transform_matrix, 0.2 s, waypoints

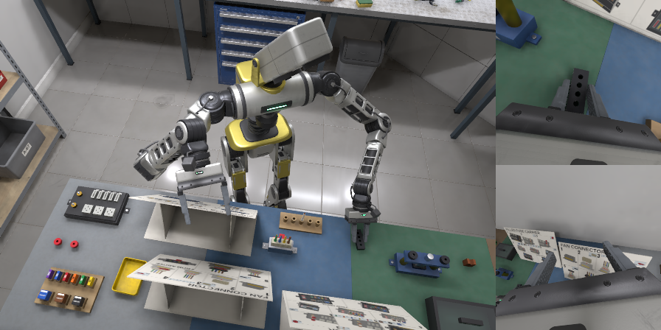R 499 -338 487, 82 -4 -57, -5 -100 0, 89. L 554 220 16, 69 -19 -70, -26 -97 1, 32. Base. Camera 842 -367 1229, -51 19 -84, 31 95 3
right matrix: 0.572 -0.047 0.819 0.499 -0.027 -0.999 -0.039 -0.338 0.820 0.000 -0.573 0.487; gripper: 0.089
left matrix: 0.675 -0.262 0.690 0.554 -0.178 -0.965 -0.192 0.220 0.716 0.007 -0.698 0.016; gripper: 0.032
base: 0.000 0.000 0.000

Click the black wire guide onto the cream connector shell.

right matrix: 0.567 -0.046 0.822 0.500 -0.027 -0.999 -0.037 -0.337 0.823 -0.002 -0.568 0.487
left matrix: 0.671 -0.259 0.695 0.554 -0.179 -0.966 -0.187 0.220 0.719 0.001 -0.695 0.017; gripper: 0.018
base: 0.001 0.000 0.000
